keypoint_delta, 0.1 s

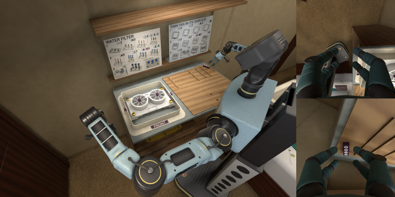R 573 751 1172, -35 88 32, -68 0 -73, 34, tips 18 -25 131, 19 25 131, -19 26 131, -19 -25 131. L -212 649 340, 16 99 6, -33 0 94, 32, tips 19 24 131, 19 -24 131, -19 -24 131, -19 24 131. Base. Camera 828, -4 72 70, 100 6 0

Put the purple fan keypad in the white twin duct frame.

R484498515503500503496500497i500501500m500500500r500500500 L500500500499500504502500496t500500500i500500500m500500499r500500500
